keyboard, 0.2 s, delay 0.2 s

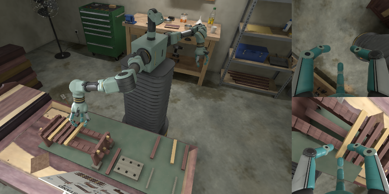R -377 784 622, -9 95 -29, -94 2 34, 42, tips 0 -29 147, 25 15 147, -25 14 147. L 486 696 1214, 19 97 -18, -63 -2 -77, 59, tips 0 37 146, 33 -19 147, -33 -19 147. Base. Camera 969, 2 67 74, 100 -3 0

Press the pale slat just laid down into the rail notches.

R> a1 f8 s4
